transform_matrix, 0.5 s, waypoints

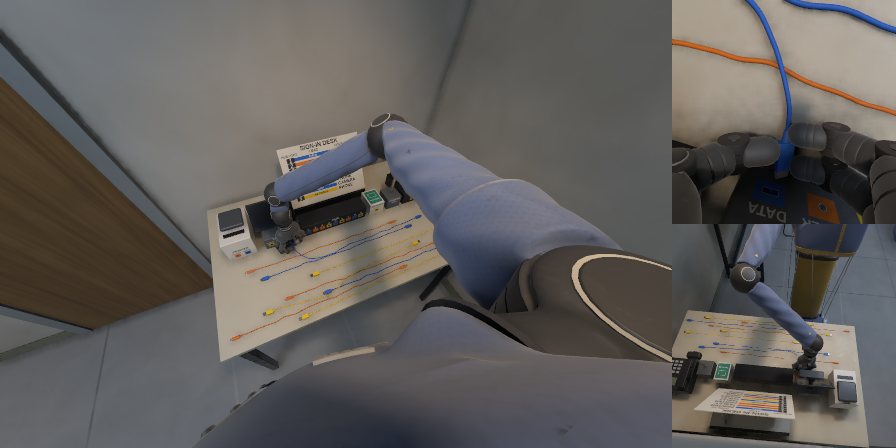R 745 -61 7, 6 -4 -100, -26 96 -5, 6, tips 0 -15 157, 15 12 159, -15 16 159. Base. Camera 128 -33 937, 56 -23 -79, -38 -92 0
matrix: -0.964 -0.258 0.060 0.745 -0.261 0.965 -0.040 -0.061 -0.047 -0.054 -0.997 0.007; gripper: 0.006; thumb: 0.000 -0.015 0.157; index: 0.015 0.012 0.159; middle: -0.015 0.016 0.159
base: 0.000 0.000 0.000

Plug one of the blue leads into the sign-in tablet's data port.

matrix: -0.964 -0.258 0.060 0.745 -0.261 0.965 -0.040 -0.062 -0.048 -0.054 -0.997 0.007; gripper: 0.026; thumb: 0.000 -0.025 0.158; index: 0.015 0.023 0.160; middle: -0.015 0.024 0.160
